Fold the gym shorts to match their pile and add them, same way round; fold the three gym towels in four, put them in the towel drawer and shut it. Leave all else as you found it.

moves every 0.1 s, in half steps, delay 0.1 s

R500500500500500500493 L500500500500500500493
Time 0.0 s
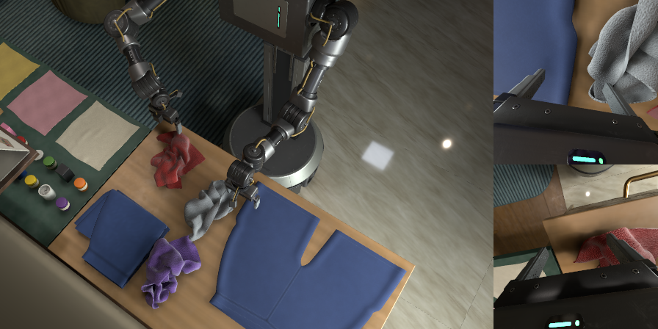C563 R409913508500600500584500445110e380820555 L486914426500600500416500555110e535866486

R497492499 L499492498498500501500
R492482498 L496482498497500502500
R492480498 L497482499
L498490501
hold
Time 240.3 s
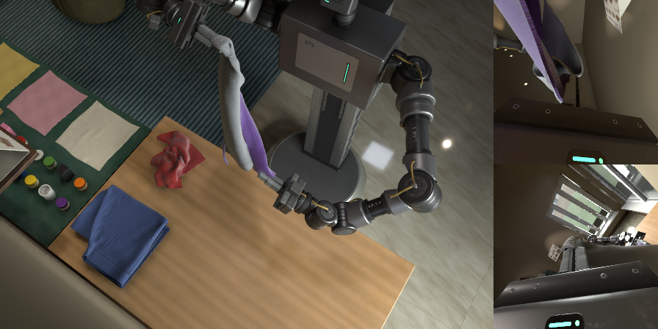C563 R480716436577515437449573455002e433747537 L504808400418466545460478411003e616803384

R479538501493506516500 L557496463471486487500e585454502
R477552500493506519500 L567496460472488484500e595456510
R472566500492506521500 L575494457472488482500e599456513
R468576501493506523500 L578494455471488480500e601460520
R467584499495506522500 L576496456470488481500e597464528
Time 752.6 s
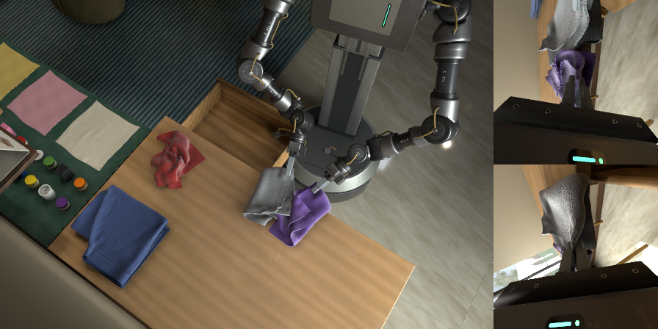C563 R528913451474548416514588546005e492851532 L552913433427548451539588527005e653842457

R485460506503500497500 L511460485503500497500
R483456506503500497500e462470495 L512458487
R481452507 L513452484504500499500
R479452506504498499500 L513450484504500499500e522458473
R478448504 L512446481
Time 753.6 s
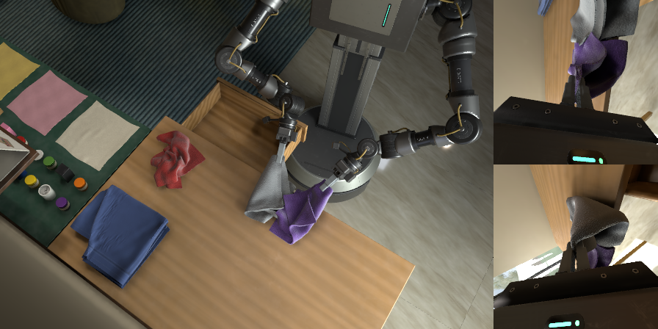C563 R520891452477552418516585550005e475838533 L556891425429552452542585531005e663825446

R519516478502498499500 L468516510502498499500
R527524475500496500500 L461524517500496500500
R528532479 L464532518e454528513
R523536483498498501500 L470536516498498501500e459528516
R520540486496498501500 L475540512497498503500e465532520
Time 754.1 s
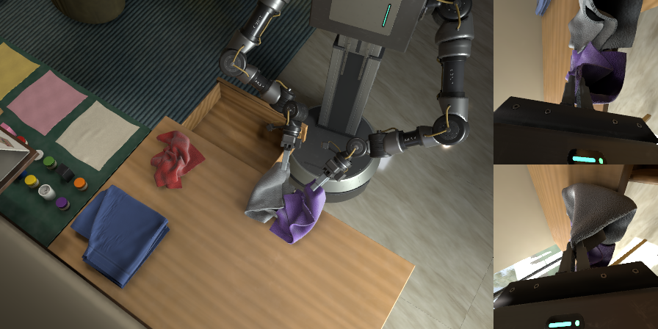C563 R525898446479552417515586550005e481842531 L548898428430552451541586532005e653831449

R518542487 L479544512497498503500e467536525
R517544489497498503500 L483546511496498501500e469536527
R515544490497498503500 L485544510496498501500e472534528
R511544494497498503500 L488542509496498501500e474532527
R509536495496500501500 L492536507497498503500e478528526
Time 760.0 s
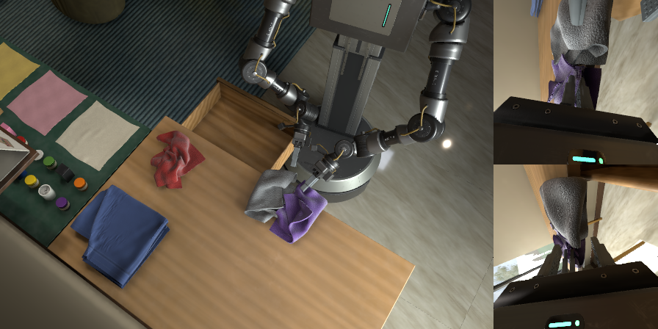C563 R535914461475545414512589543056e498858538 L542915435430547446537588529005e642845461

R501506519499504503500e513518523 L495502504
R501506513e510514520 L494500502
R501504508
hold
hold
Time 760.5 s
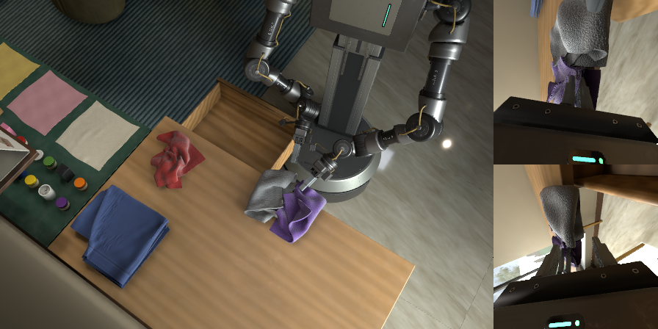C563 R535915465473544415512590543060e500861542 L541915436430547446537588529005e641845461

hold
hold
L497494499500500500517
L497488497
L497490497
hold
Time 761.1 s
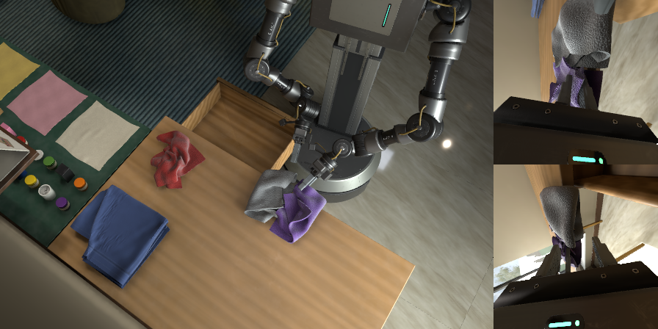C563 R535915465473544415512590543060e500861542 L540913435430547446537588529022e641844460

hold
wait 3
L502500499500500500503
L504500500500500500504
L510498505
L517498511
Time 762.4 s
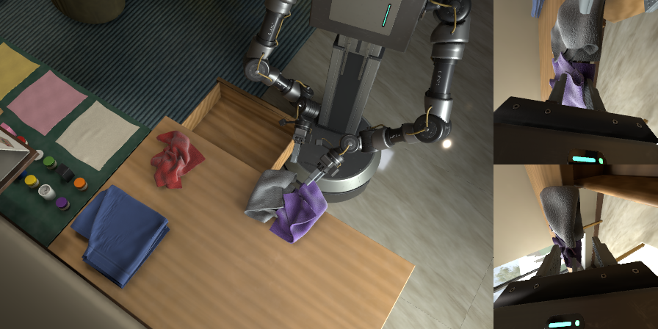C563 R535915465473544415512590543060e500861542 L549913441431547445537588529040e648845460

L529502515499496503506e514506503
L531502514498496501500
L531504514498494501506
L532506511498494501500
L532506511498494501505
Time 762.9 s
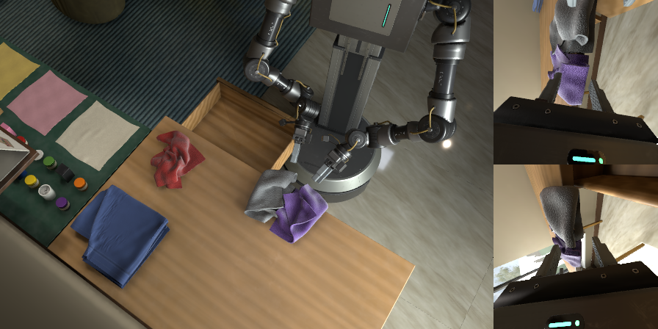C563 R535915465473544415512590543060e500861542 L557913444432546442535589530052e653847461

L531506508496496501500
L529508508498496501500
L522506507
L514504503499498503500
L509502501
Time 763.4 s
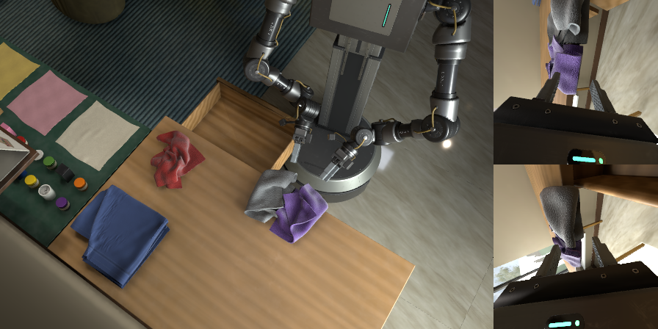C563 R535915465473544415512590543060e500861542 L563915446434544439533590529057e656849464

L503502501500498500503
hold
L498500501500500500500
hold
hold
R497502497498500501505 L502504495498500501506
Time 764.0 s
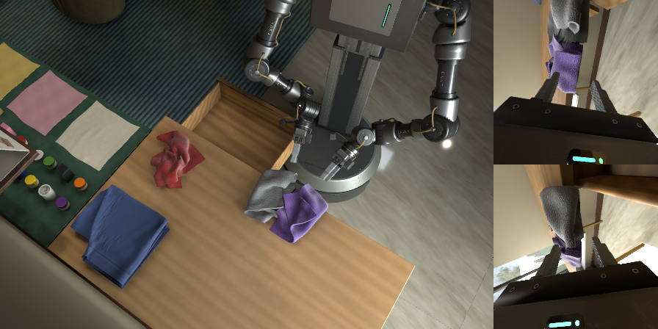C563 R535915465473544415512590543060e500861542 L563915446434544439532590529060e656850464

R493506494498502501516e504506511 L502508489498500501518
R488512492496504501500e509510518 L499514481498498501500
R486516492496504501526e510510515 L497516475497498503516
R481516488494504502500 L496520474495498504500
R481516484494506502514 L493518471494498502518
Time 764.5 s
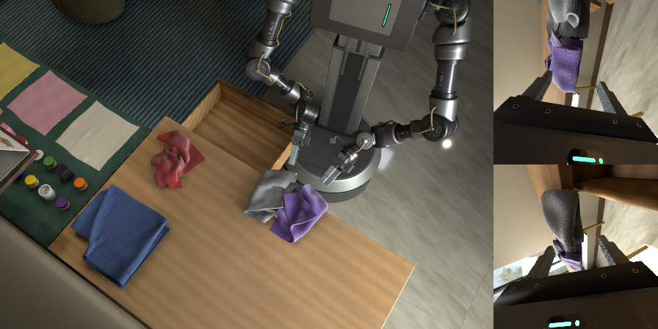C563 R532918463470542414512591540090e502863545 L563918442434541437531591528095e655851466

R480512482494506502500 L491514469494496502500
R481510479494506502500 L489510470
R480506476 L483506472497498503500e477500500
R482504470 L478502470
R478504464 L473502468500500500500
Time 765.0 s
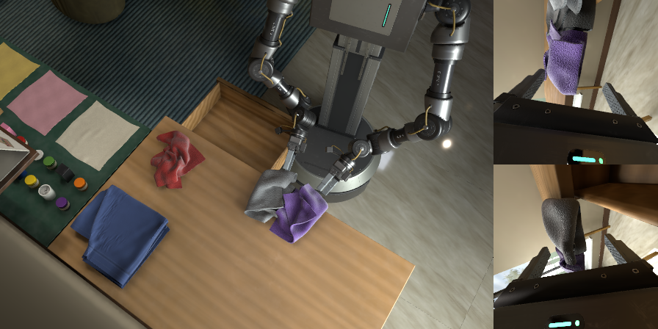C563 R527921457466537414512593535104e504863543 L560921434434537434528593525110e649852467

R477504462500500500504 L468500465
R476502460 L468500465
R479502461500500500505 L466500468
R479500463 L469500473
R482502468 L472500476
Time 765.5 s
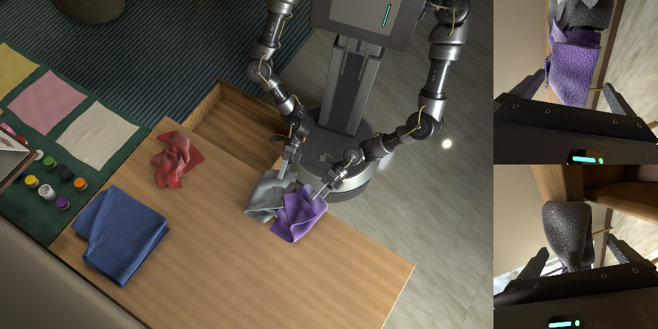C563 R521922446465537414512593535109e503861540 L551922425434537434528593525110e642852467

R487500477 L480500482
R492498486502500499493 L488498490499500498492
R499486496 L497486499502500499500
R502476506502500499483e474486495 L504474505504500499481
R506470515504498499500e468484499 L510470509503500497500
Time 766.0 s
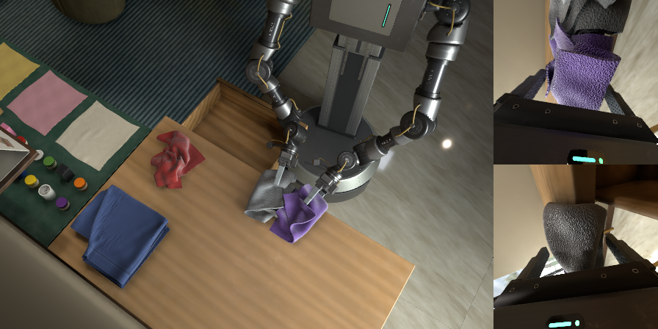C563 R519920443465538414513593536095e501859538 L548920422435538435528592526095e641850465

R505472518507500495484 L512470515505500496490
R505474518509500495500 L514474514509500495485
R503474514509500495486 L512476508511500494483
R504478509507500495500 L507480506509500495500e515476477
R502486506505500496500 L503484503e508482482
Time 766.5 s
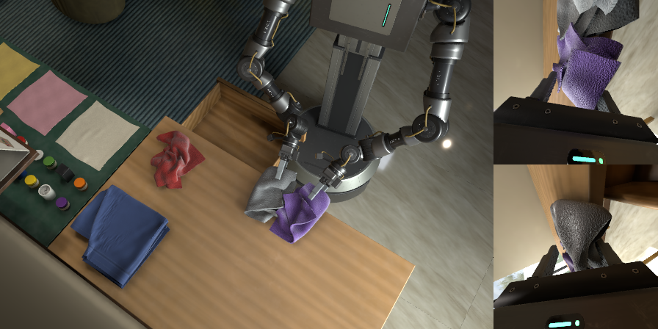C563 R520913447468545417516589542064e493856539 L551913425437545437533589532064e648844459

hold
R498498501
R500498500 L500498500
hold
hold
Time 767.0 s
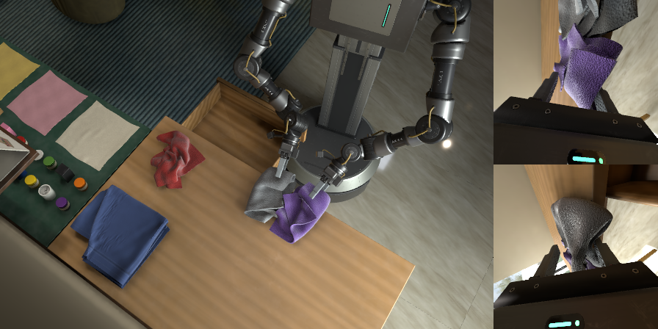C563 R520912447468546417517589543064e492856539 L551911426437546438533589532064e648843458

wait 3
R501504502500500500490 L501504502502500499490
R501508504500500500480 L504510505502500499480
R502510506 L504512505
R502510506500500500488 L504510505500500500480
R502512506 L504510505
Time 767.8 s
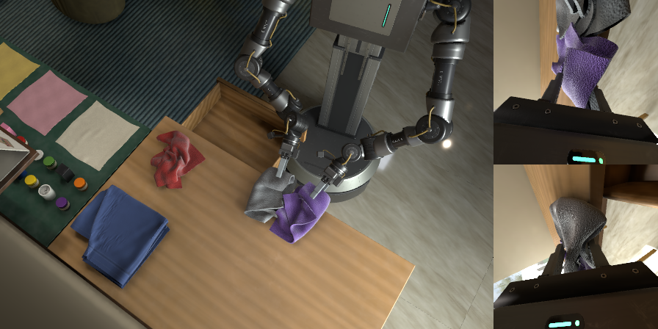C563 R521913448468546417517589543037e493857540 L552913426437547438533588533037e648844459

R502512506500500500490 L506510504500500500490
R503510507 L504512505
R502508506500500500492 L503510503500500500490
R501510504 L503510503500500500490
R501508504500500500492 L503508503500500500494
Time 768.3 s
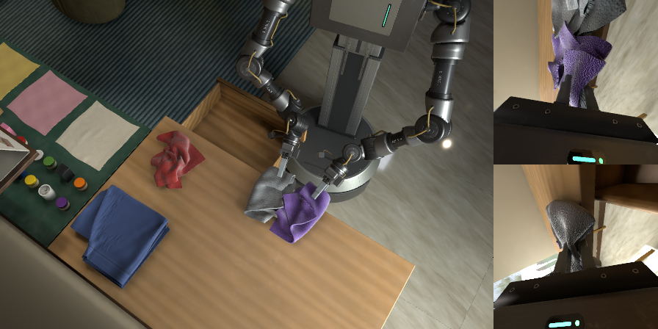C563 R521916450468546417517589543016e495858541 L553916427437547438533588533015e648845460

R502508506 L503508503
R502508506 L503508503
hold
hold
R500502500
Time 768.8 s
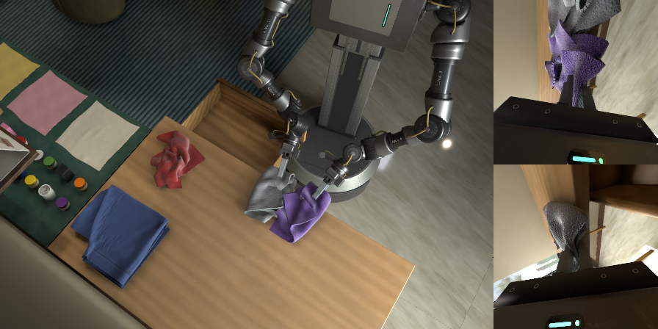C563 R521917450468546417517589543012e495858541 L553918428437547438533588533011e648846461

R500502500502500499490 L500500500500500500494
L500500500500500500494
L500500500498500501495
R500502500500500500495 L500500500498500501495
R500502500500500500495 L500502500500500500495
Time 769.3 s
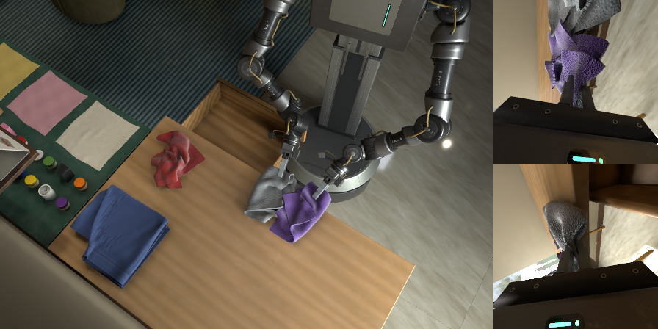C563 R521918450468547417517589543010e495858541 L553918428437547438533589533009e648846461

R501502502500500500495
L500500500
hold
hold
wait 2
R500500500506500498500 L500500500503500497500
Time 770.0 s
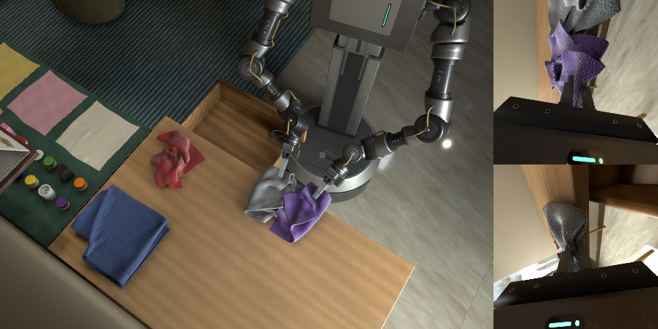C563 R521918451468546417517589543010e495859541 L553918428437547438533588533009e648846461

R499500498509500495500 L500500500507500495500
R499498498514500492500 L500496500512500491500
R499498498517500489500 L500496500515500490500
R496494495520500486500 L499492498521500488500
R496492495522500485500 L500492500522500485500
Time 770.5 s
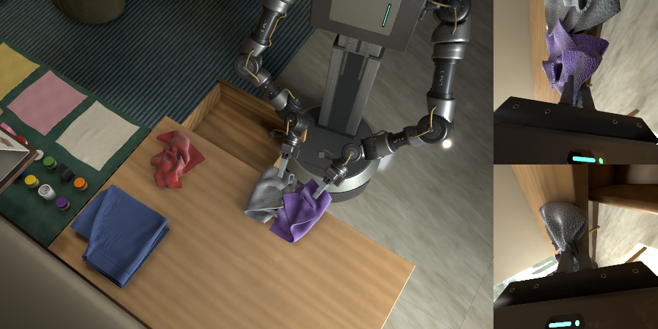C563 R521917450472558423524582553010e490856542 L553917428441558444539582542009e650842457

R496490495524500484500 L499488498522500485500
R498488494524500484500 L499488498524500484500e496470478
R496486495522500485500 L499488496524500484500
R498486494522498485500 L499486496524500484500
R496486495524498484500 L497486497524500484500
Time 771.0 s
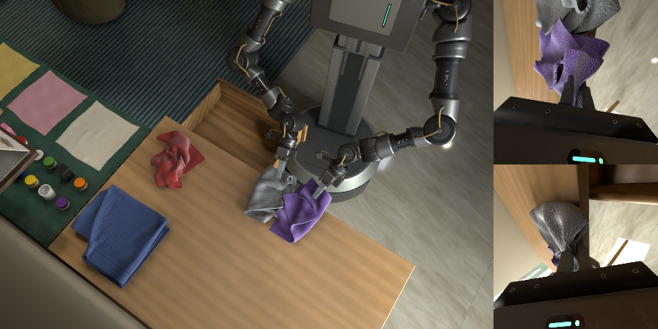C563 R520913448480574436533566567010e488857547 L553914427449574457549566557009e649836452

R497482493524500484500 L496482495524500484500
R495480493525500486500 L496480495524500484500
R495478493523500487500 L497478493521500483500
R493480494523500487500e561512468 L497480493521500483500
R495482493519500488500 L497482493520500486500
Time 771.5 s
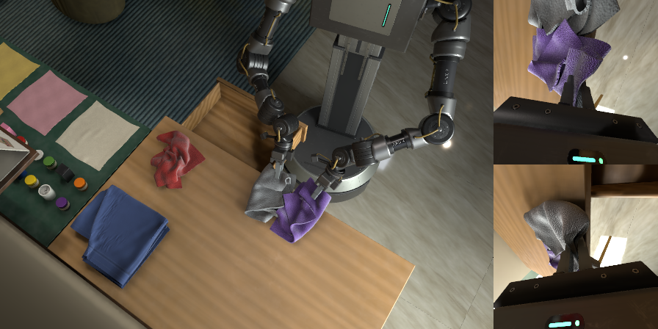C563 R519909447490586450540549577010e501862544 L552909426459586471556550567009e641829449

R496484495515500490500 L496484495515500490500
R499488496512500491500 L496486495512500491500
hold
R500498500504500499500
L501500502502500499500
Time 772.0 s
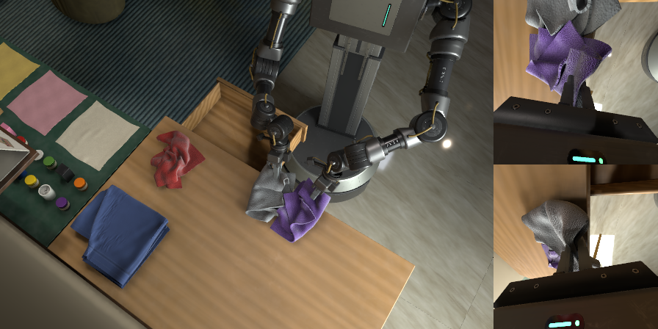C563 R518906446496591459542539582010e508862538 L551906424465591479559539571009e635826448

hold
R500500500502500499500
hold
R502500499e481488488
Re459476481
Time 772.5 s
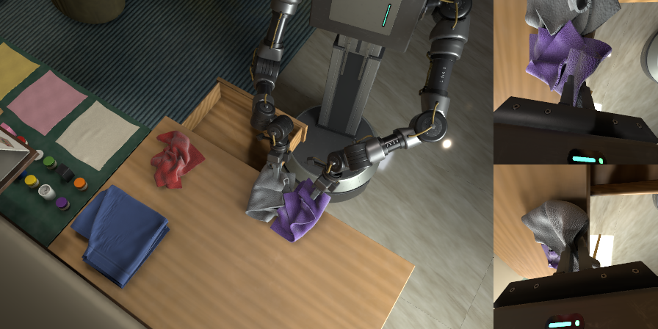C563 R519906446496591459542539582010e507861537 L551906424465591480559539571009e635826448

Re448466477
Re448464475
Re447460473
Re449456472
Re453452471
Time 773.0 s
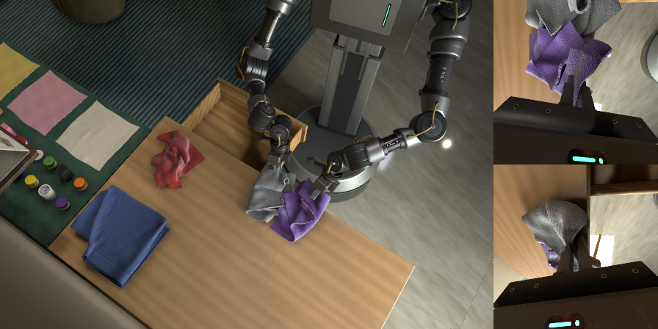C563 R518906446495591459542539582010e493852532 L551906424465591480559539571009e635826448

Re457450471
Re459446471
Re463444469
Re466442468
Re472442466
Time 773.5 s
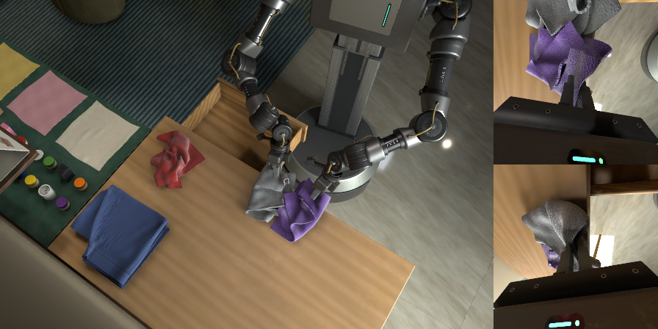C563 R518906446496591459542539582010e483838525 L551906424465591480559539571009e635826448

Re476438464
Re482438464
Re487436464
Re494442466
hold
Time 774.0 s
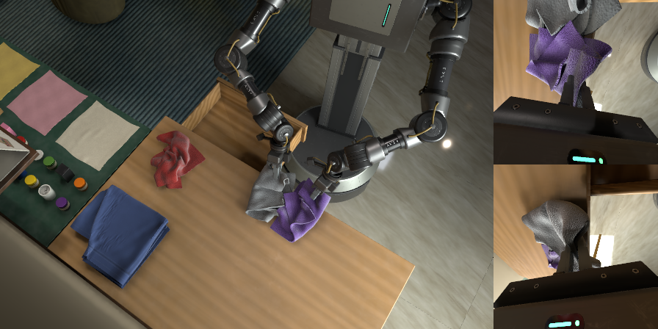C563 R518906446496591459542539582010e478822516 L551906424465591480559539571009e635826448

hold
hold
R498500501502500499500
hold
hold
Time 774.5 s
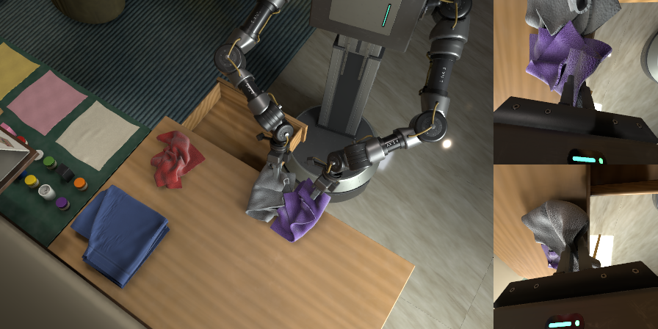C563 R518906446496591460542538582010e478821515 L551906424465591480559539571009e635826448

hold
R499490496504500499500 L499490496503500497500
R495480491505500496500 L495480491507500495500
R491468486509500495500 L488468485509500495500
R487464483512500493500 L489464483510500492500
R488454481514500491500 L488454481514500491500
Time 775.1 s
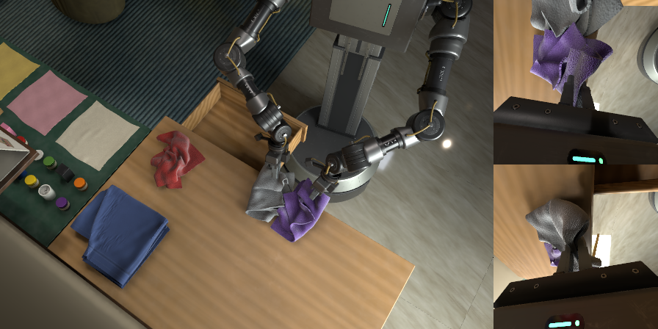C563 R516899442500594465544532584010e478817513 L549899421468594485560532573009e630821447

R489448483514500491500 L489448483514500491500
R491444486514500491500 L490444485514500491500
R492444490514500492500 L494444489514500491500
R496444495514500492500e504456481 L497444497514500491500
R500444500512500493500e504456481 L500442500512500491500
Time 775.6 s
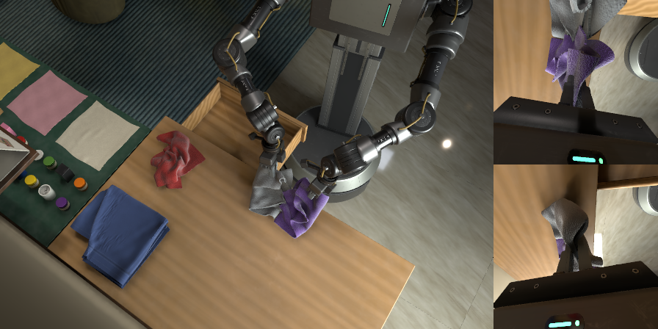C563 R514886440506596474545520587010e479807508 L547886418475597495562520576009e619808446

R501444502511502494500e499458487 L501442502511500494500
R503442503509500495500e499454487 L501442504509500495500
R504440505509500495500e498444490 L504442505509500495500e488452496
R502440506509500495500e499440492 L505440507509500495500e490446495
R503444507507500495500e497442493 L505442509509500495500e490446497
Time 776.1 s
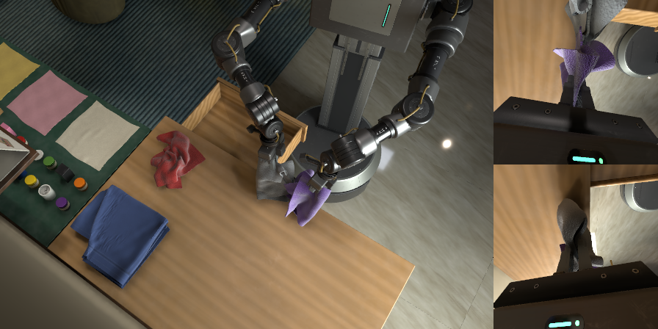C563 R515871440510598481546512588010e478794505 L547871419479598502563512577009e615797445

R503450507507500497500e500446496 L505450509506500493500e491450499
R503460507507500497500e500456496 L505462507505500496500e496460500
R505472507e499468498 L504472505505500496500e497474499
R503486503e503482501 L503484503e497484503
Le498496501
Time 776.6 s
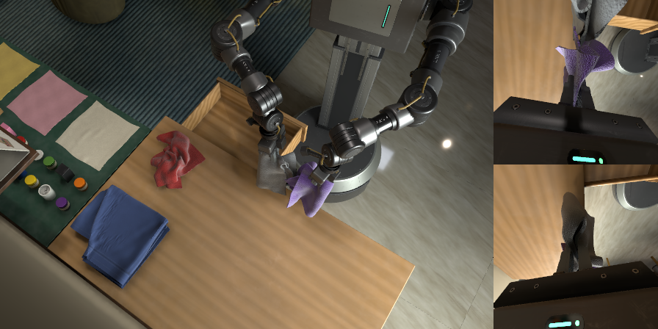C563 R515862442512598485546508588010e477784504 L549862420482598505563508577009e614788444

hold
R501502502
hold
L501498502
hold
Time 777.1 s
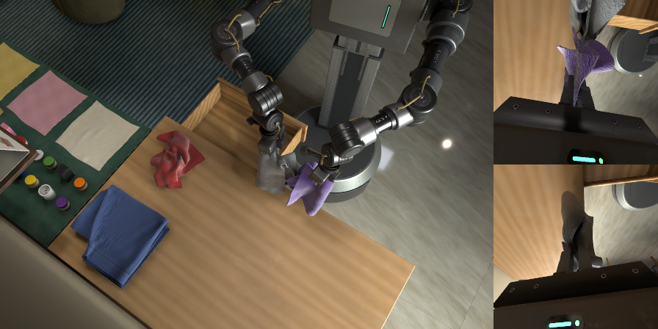C563 R515862442512598485546508588010e478784504 L548862420482598505563508577009e614788444

L501498502
L501498502
hold
hold
hold
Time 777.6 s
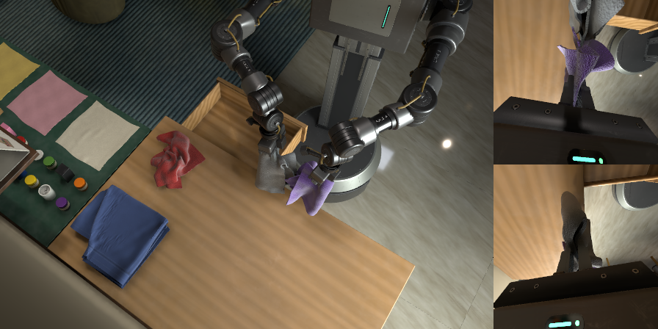C563 R515862442512598485546508588010e478784504 L548862420482598505563508577009e614788444

hold
hold
hold
hold
hold
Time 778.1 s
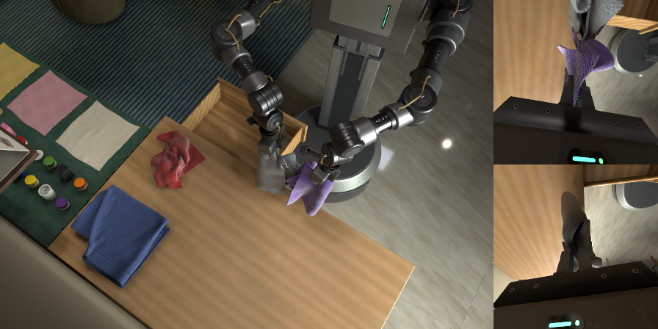C563 R515862442512598485546508588010e478784504 L548862420482598505563508577009e614788444

hold
hold
hold
hold
hold
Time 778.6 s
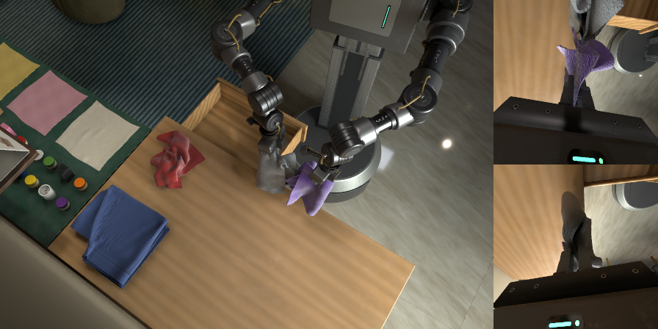C563 R515862442512598485546508588010e478784504 L548862420482598505563508577009e614788444

hold
hold
hold
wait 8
B500500498
B500500489
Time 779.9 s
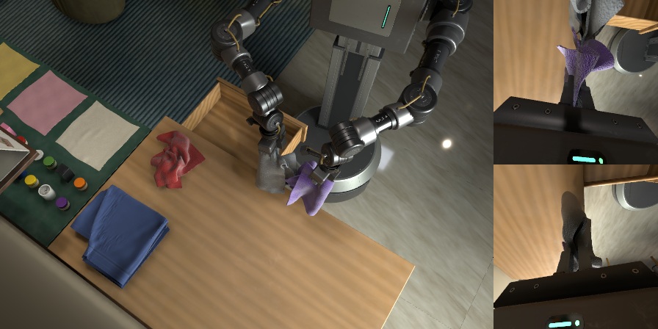C563 R515862442512598485546508588010e478784504 L548862420482598505563508577009e614788444

B500500475
B500500460
R493500505501502497500 L494498507 B500500448
B500500438
B500500430
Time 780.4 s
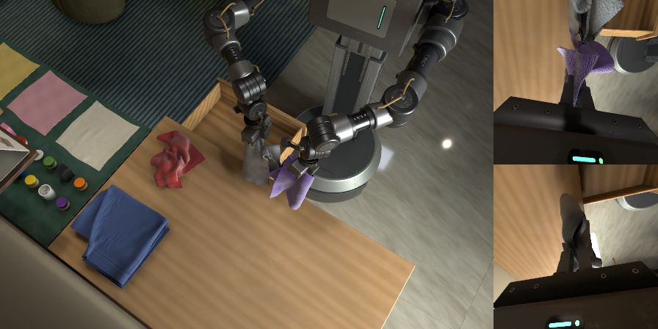C563 R496862457510598483559508580010e469784524 L525862430483598508574507567009e594788444

R499498503 L499498503500502500500 B500500426
B500500427
B500500428
B500500434
B501500441
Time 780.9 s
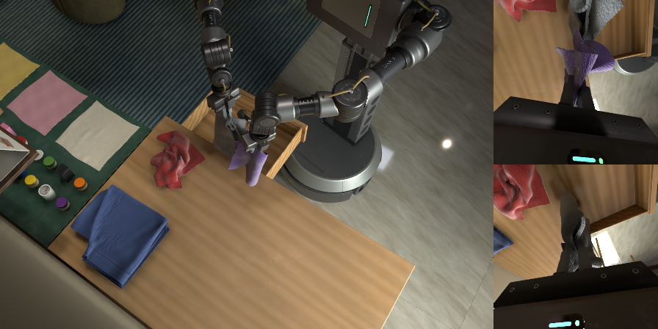C563 R468862492505598481580507560010e461784561 L488862459486598513590507543009e560788451

B501500450
R503498497 L503500497 B500500464
L504500495 B500500478
R505498497
R505498494 L507498495
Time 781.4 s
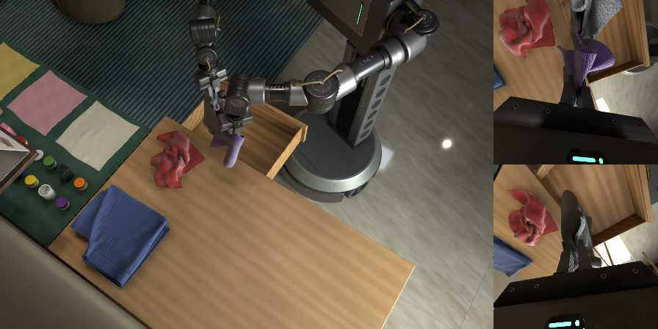C563 R461862505503598480585507552010e461784578 L478862470487598514594507534009e546788456

L504500495
hold
R499500504499502502500
R499500504
L500498503499502502500
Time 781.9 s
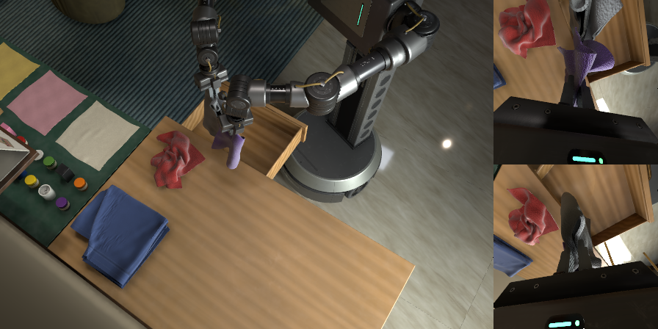C563 R461862504503598480585508552010e461784577 L478862469487598514594507534009e547788456

hold
hold
hold
hold
hold
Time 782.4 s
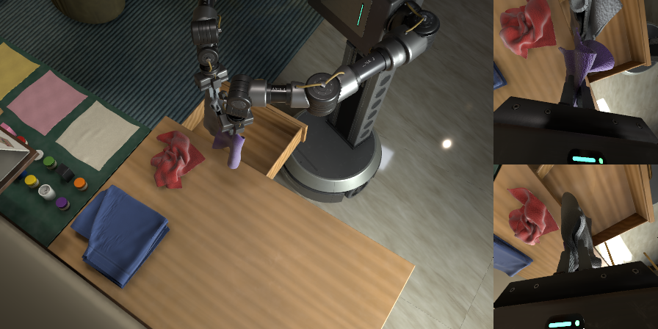C563 R461862504503598480585508552010e461784577 L478862469486598514594508534009e547788455

hold
hold
hold
R501502496500496500500e502490494 L509502505500496500500e509496489
R499504492500490500500e503486490 L518504509500490500500e520502478
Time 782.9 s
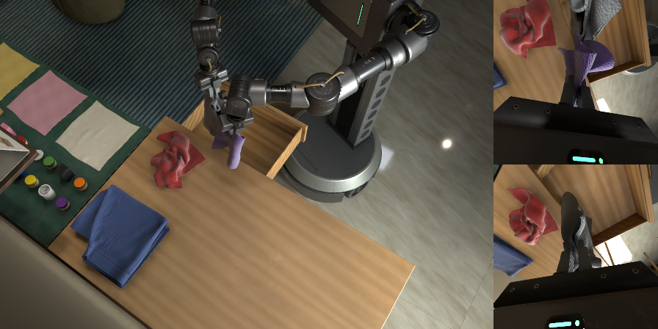C563 R461862504503598480584508553010e461784577 L479862469486598514593508536009e548788454

R498508486499482502500e507484485 L528510512499482502500e524508466
R501514483499474502500 L536516516499476502500e530512462
R501520480499470502500 L540522517499470502500e531514464
R501526480499466502500 L542528518499466502500e532512466
R501532483499464502500 L536530516499466502500e524512476
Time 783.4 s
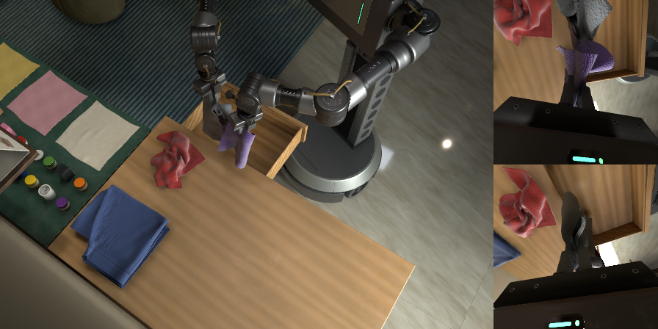C563 R461868499507598481568509573010e463783571 L489868474482598508581510558009e555791445

R500534487498464503500 L532532515500464500500e518510484
R503536490498466503500 L524536511502464501500e510508490
R505540494499466502500 L521542506499464502500e505516497
R504544495499476502500 L513544500499476502500
R504548498498490503500 L508550499499488502500
